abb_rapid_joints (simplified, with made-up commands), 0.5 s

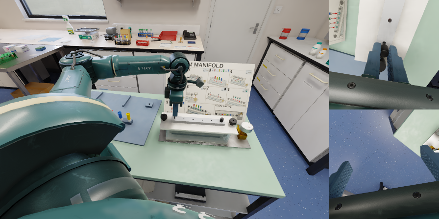R joints 151 26 -119 87 -38 97 -129, 397 -126 442, 0 0 -100, 0 100 0, 110. L joints 85 72 -85 110 -92 90 -11, 414 351 136, 0 0 -100, -74 -67 0, 12. Torso joints 477. Base. Head 47 40. Camera 87 63 515, 52 56 -64, 74 -68 0
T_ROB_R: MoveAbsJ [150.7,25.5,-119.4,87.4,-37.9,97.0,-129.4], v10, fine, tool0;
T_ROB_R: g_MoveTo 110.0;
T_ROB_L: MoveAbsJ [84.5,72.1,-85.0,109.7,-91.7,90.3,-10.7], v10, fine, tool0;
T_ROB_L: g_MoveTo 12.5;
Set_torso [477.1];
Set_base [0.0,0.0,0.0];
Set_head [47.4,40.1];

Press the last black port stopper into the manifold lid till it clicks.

T_ROB_L: MoveAbsJ [83.5,72.2,-85.5,109.6,-92.4,89.1,-10.7], v20, fine, tool0;
T_ROB_L: g_MoveTo 0.5;
Set_base [-0.1,0.1,0.0];
Set_head [47.2,40.0];
